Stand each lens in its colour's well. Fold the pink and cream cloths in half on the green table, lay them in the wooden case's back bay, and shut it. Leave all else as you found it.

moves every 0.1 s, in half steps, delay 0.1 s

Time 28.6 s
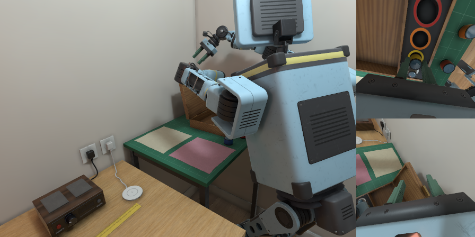C521 R525532578426567506459449575056e628523539 L565620539500600500576500435030e507539496

L500510500
L500510500
L500510500
L500508500
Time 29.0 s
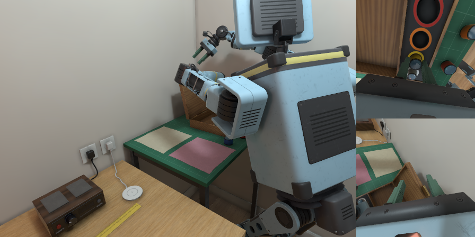C521 R525532578426567506459449575056e628523539 L565622539500600500576500435030e507540496

L500508500
L500508500
L500508500
L500508500
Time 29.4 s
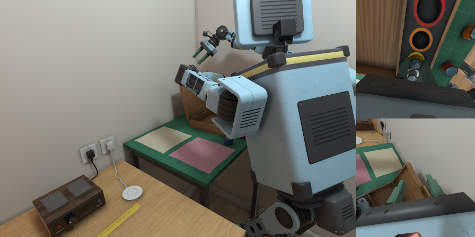C521 R525532577426567506459449575056e628523539 L565624539500600500576500435030e507541496

L500500500
hold
hold
hold
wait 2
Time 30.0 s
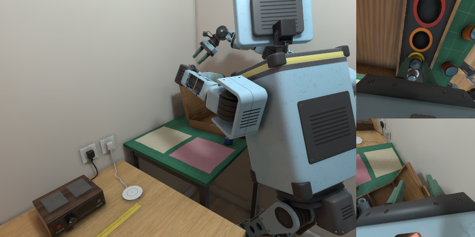C521 R525532577426567506459449575056e628523539 L565623539500600500576500435030e507541496

L500500500500500500514
hold
hold
hold
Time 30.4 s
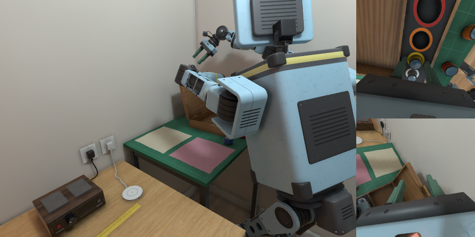C521 R525532578426567506459449575056e628523539 L565624539500600500576500435044e507541496

L500496500
L500488500
L500478497
L500468494501502496500
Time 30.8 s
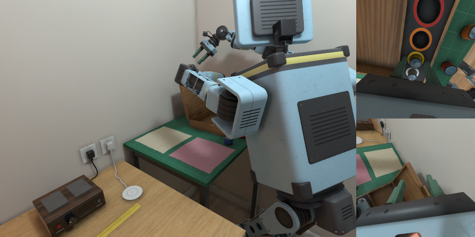C521 R525532578426567506459449575056e628523539 L565622539500600500576500435044e507541496

L496466487504506493504
L493472476507508487500
L490484468511512483506
L485498458512516479500
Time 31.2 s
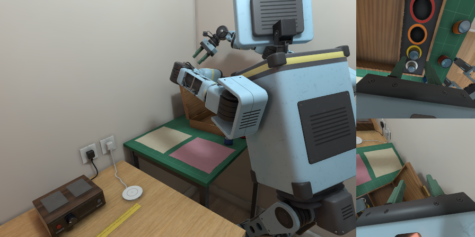C521 R525532578426567506459449575056e628523539 L564615535507600504572498431054e501538492

L486506451512518476506
L486508448514520474500
L485508449517520474506
L485510449515520473500
